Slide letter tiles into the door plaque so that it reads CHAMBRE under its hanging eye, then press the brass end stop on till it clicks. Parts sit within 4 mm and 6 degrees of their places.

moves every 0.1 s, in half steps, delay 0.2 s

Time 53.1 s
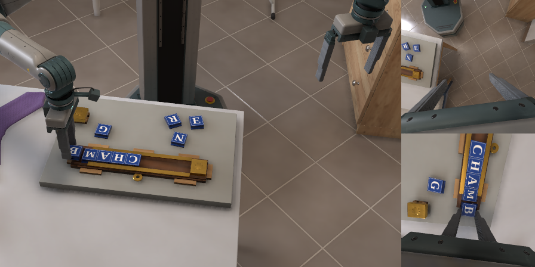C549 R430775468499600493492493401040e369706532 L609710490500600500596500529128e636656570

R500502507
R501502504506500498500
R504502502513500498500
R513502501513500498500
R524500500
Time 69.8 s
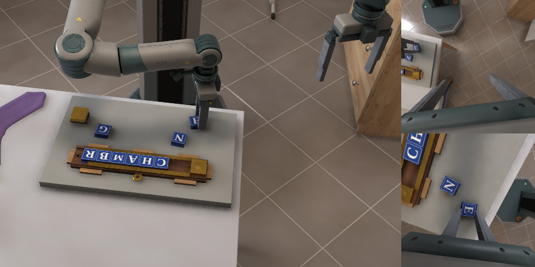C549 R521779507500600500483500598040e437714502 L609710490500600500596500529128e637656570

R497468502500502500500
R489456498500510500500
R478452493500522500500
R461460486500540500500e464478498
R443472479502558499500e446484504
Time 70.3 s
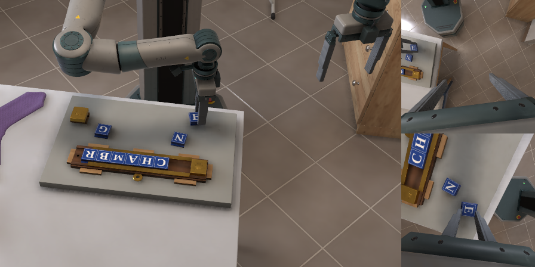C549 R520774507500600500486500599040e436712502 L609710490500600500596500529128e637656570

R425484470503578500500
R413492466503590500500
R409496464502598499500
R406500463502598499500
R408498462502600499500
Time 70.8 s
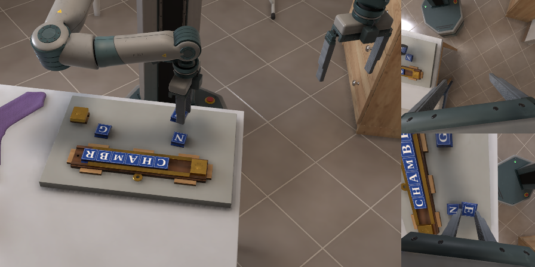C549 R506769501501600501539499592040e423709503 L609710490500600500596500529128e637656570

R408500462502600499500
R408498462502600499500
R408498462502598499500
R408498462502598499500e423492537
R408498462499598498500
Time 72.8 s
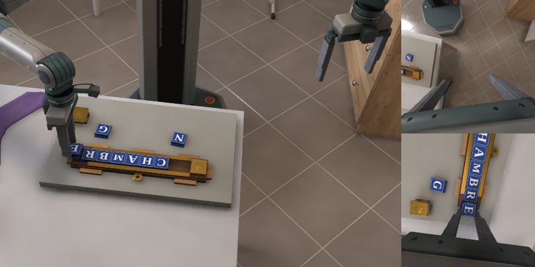C549 R430773468499600493492493401040e369706532 L609710490500600500596500529128e637656570

hold
hold
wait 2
R502496503
R505496504
hold
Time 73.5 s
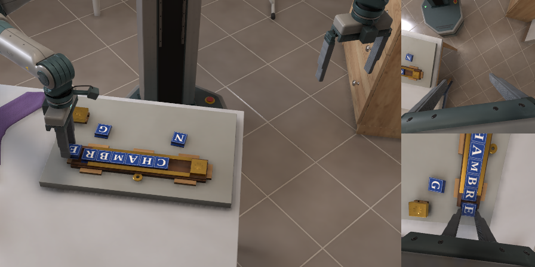C549 R430773468499600493491493401040e369706532 L609710490500600500596500529128e637656570

hold
hold
R501508502
R501516502
R502518503
R501510504
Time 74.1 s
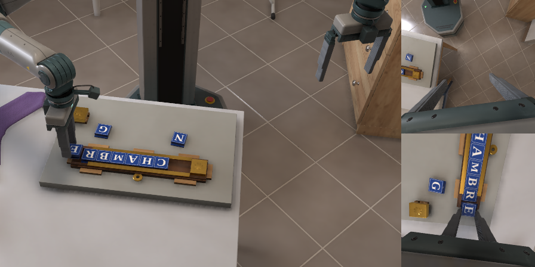C549 R430773468499600493491493401040e369707532 L609710490500600500596500529128e637656570

R502504506
R502500506
R501502504506500498500
R505504504515500497500
R514504502
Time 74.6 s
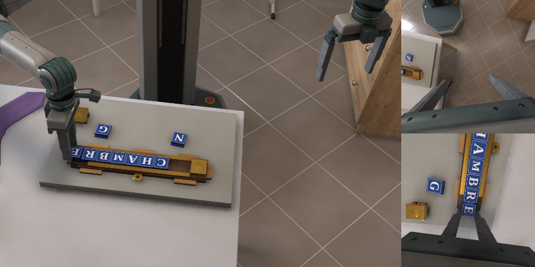C549 R431776469499600493491493401040e369707532 L609710490500600500596500529128e637656570

R524500500
R540498498
R552498498
R548498498
R536498499
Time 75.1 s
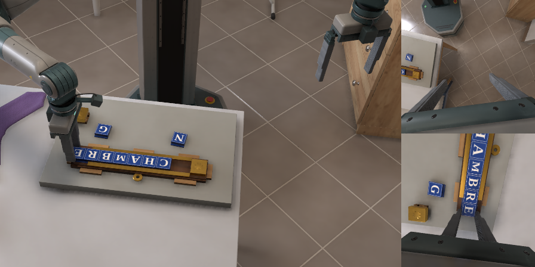C549 R435776468500600499491499400040e375709528 L609710490500600500596500529128e636656570

R520498501
hold
hold
hold
hold
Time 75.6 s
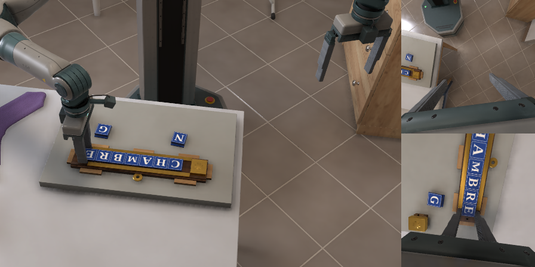C549 R441776468500600499491499400040e378711526 L609710490500600500596500529128e637656570

R502500503500500500527
hold
R501498502
hold
R492496503
R478496503
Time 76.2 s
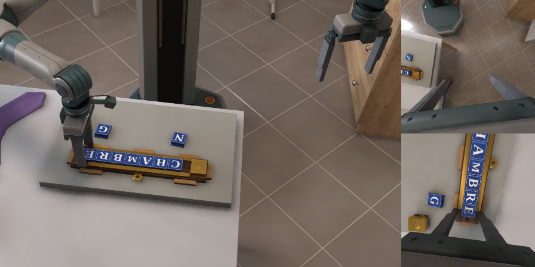C549 R441777468500600499491499400067e378711526 L609710490500600500596500529128e637656570

R468494510
R468496520
R478498535
R492500545
R511498544e493494505
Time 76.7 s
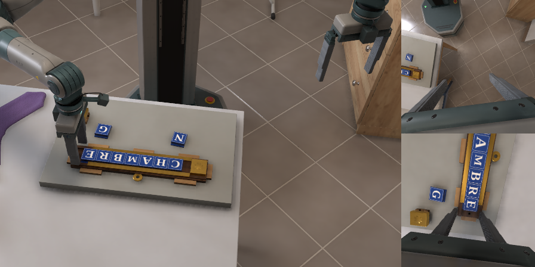C549 R436776471500600499491499400067e373709529 L609710490500600500596500529128e637656570

R529498531
R539498517
R543500506
R536498502
hold
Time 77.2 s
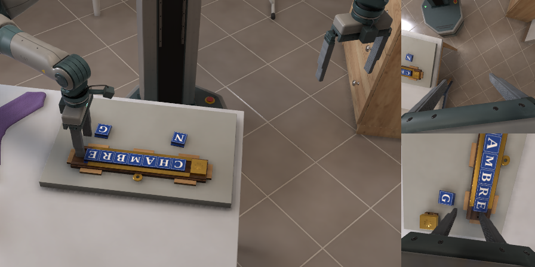C549 R441777476500600499491499400067e373709529 L609710490500600500596500529128e636656570

hold
hold
hold
hold
R504484502
R505470504502498499500
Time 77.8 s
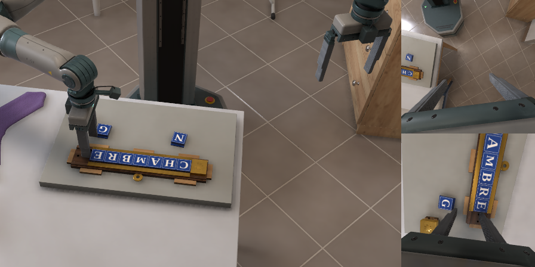C549 R443777476500600499491499400067e375710528 L609710490500600500596500529128e636656570

R503462505502490499500
R501464509500476500500
R494476516500458500500
R492484523500440500500
R488492528500422500500
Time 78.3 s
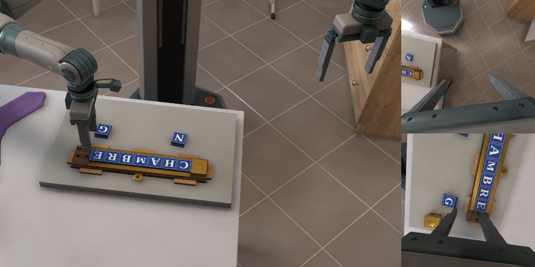C549 R443771477500600500500500400067e375708527 L609710490500600500596500529128e637656570

R486494532500408500500
R485498535500400500500
R486498536500398500500e480486517
R486498536500398500500e480484517
R486496536500400500500
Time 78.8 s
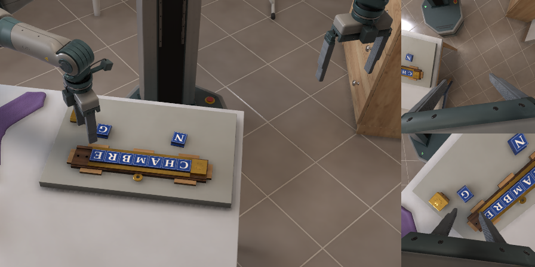C549 R440770484500600500567500426067e369705532 L609710490500600500596500529128e637656570

R486498536500400500500
R488498535500398500500
R487498534500398500500
R485498535500398500500
R485498535500400500500
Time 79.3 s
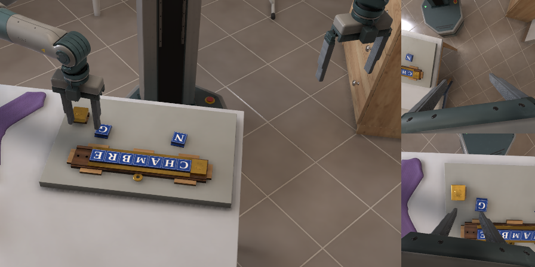C549 R437770492501600499600499496067e364702537 L609710490500600500596500529128e636656570

R486498536500398500500
R488498535500398500500
R486498536498398501500e485486518
R486498536498400501500e485484518
R485500535498402501500
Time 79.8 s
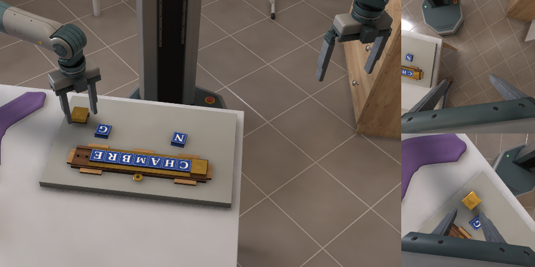C549 R434770499501600500573500569067e360700542 L609710490500600500596500529128e636656570

R487502531500410500500
R490504527501424502500
R494504519501446502500
R498504514500466500500
R499502508500482500500
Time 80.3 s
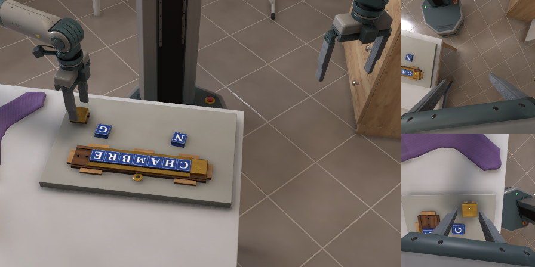C549 R431771505500600500520500598067e357698546 L609710490500600500596500529128e636656570

hold
hold
hold
R501508502
R500518503
R500524503
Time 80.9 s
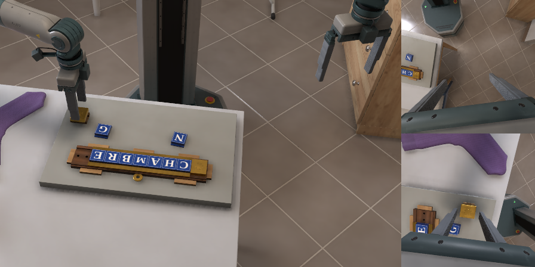C549 R431771506500600500509500600067e356698547 L609710490500600500596500529128e636656569

R500524503
hold
R501506502
hold
hold
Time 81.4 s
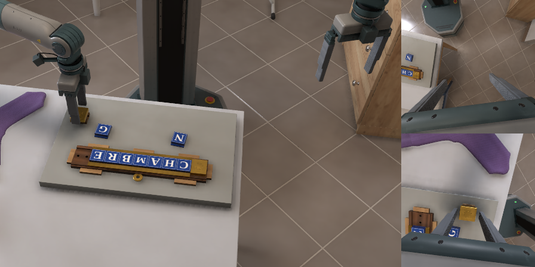C549 R430776506500600500509500600067e356699547 L609710490500600500596500529128e636656570

hold
R501498502500500500460
R501498502500500500460
R500498503500500500460
R500498503500500500490
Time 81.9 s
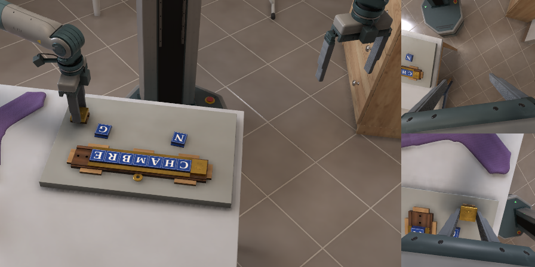C549 R431776506500600500509500600049e356699547 L609710490500600500596500529128e636656570

R500490503500500500490
R501474502500500500490
R504464495
R506462481
R511470456499500498500
R517478427
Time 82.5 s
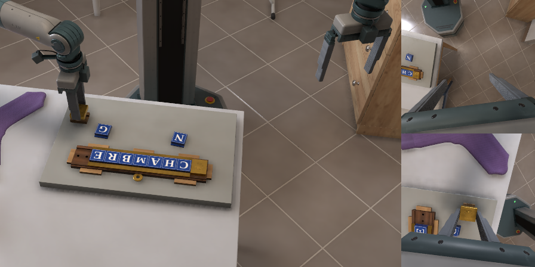C549 R431772505500600500509500600049e356698547 L609710490500600500596500529128e636656570

R522486399499500498500
R527492376499500498500e560518429
R528500370498500497500e566514427
R526504381e563518436
R520510407e553518450
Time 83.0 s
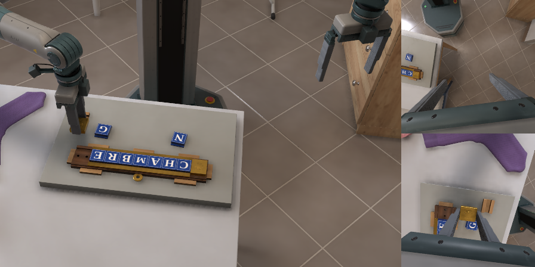C549 R436769482503600501509499600049e366701534 L609710490500600500596500529128e636656569

R514514436
R508514463
R504508485497500500500
hold
hold
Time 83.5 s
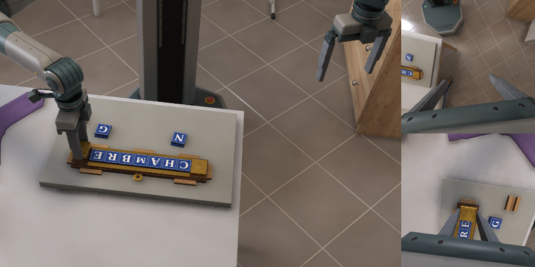C549 R439772468503600500509500600049e374704527 L609710490500600500596500529128e637656570

hold
R501504502
R501510502
R501512502
R501510502
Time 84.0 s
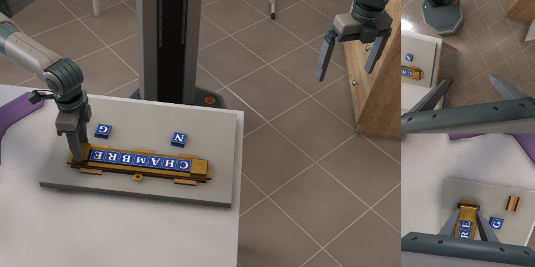C549 R439773468504600500509500600049e374704527 L609710490500600500596500529128e637656570

R501508502
R501508502500502503500
R501508502501502504500
R502508503500500507500
hold
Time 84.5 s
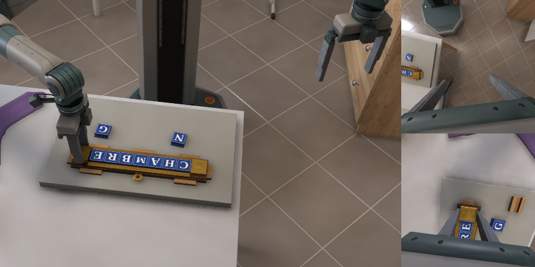C549 R439776468503600500509500600049e375705527 L609710490500600500596500529128e637656570

hold
R500502503
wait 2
R500510503
R500516503
R500520503
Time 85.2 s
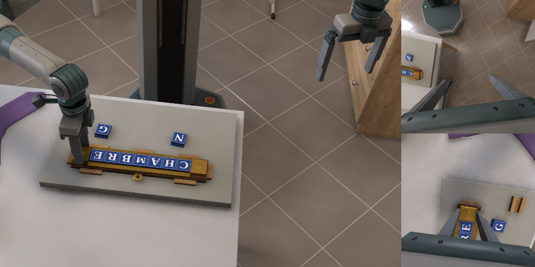C549 R439776468500600500509500600049e376706526 L609710490500600500596500529128e636656570

R500524503
hold
hold
R500510503
R500498503
R500494503
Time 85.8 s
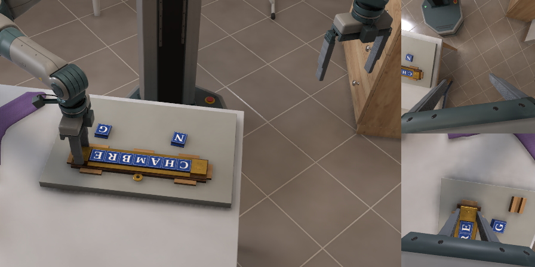C549 R439776468500600500509500600049e376706525 L609710490500600500596500529128e636656569

R500490503
R500488503
hold
hold
hold
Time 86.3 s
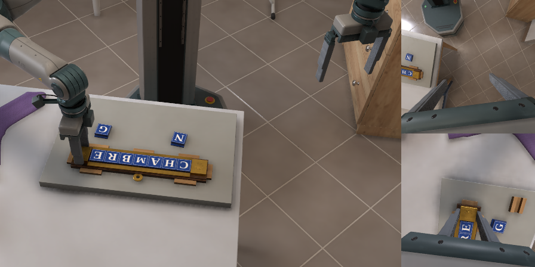C549 R439776468500600500509500600049e376706525 L609710490500600500596500529128e637656570

hold
R501500502
R501504502
R501504502
hold
hold
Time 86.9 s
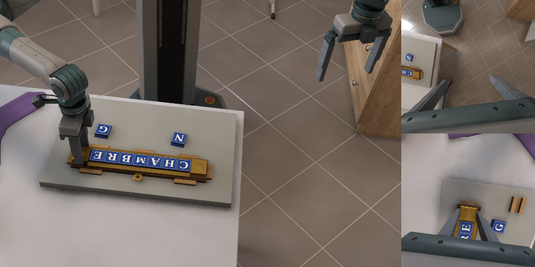C549 R439776468500600500509500600049e376706526 L609710490500600500596500529128e637656570

hold
hold
R500502503
hold
hold
R501502502500500500523
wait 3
R500486503
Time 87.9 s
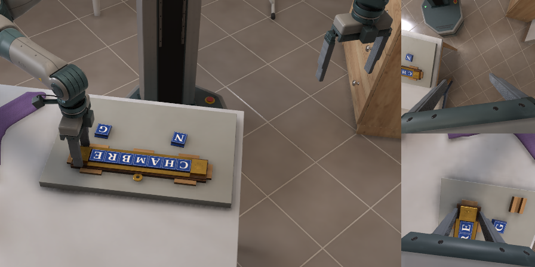C549 R439777468500600500509500600072e376706526 L609710490500600500596500529128e637656570

R500466503
R497452507
R495456513
R488454525
R479444539
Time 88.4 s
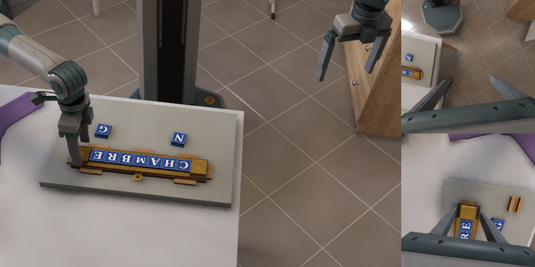C549 R438773468500600500509500600072e375704526 L609710490500600500596500529128e637656570

R468424552
R462408564
R461406566
R463414563e460458538
R471432550
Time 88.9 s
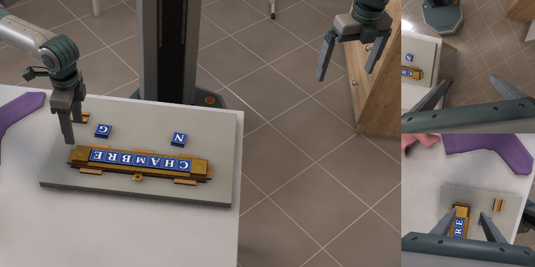C549 R433759476500600499509501600072e368698532 L609710490500600500596500529128e637656570

R481452533
R489472520
hold
hold
hold
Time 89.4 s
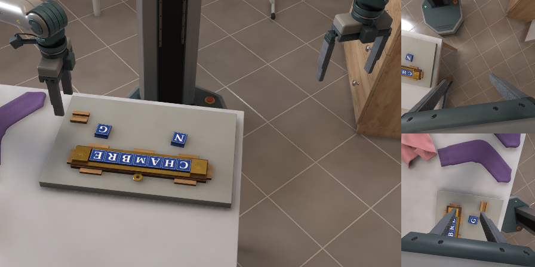C549 R427745486500600499509501600072e361691539 L609710490500600500596500529128e636656570

hold
hold
hold
R502496503
hold
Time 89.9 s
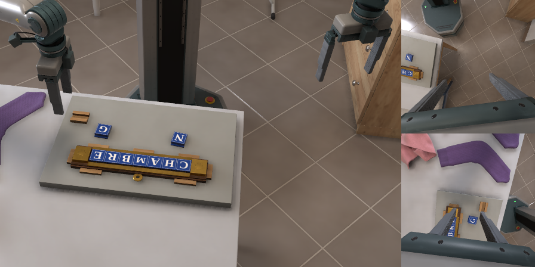C549 R427745486500600500509500600072e361691539 L609710490500600500596500529128e636656570

hold
hold
hold
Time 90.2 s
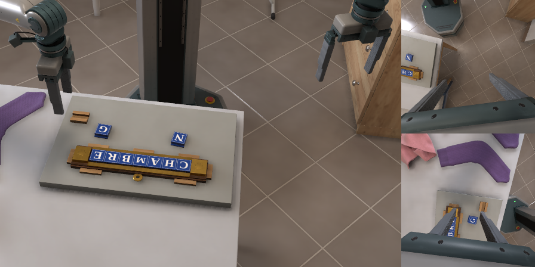C549 R427744486500600500509500600072e361691539 L609710490500600500596500529128e636656570

hold
hold
hold
hold
R500498503
done
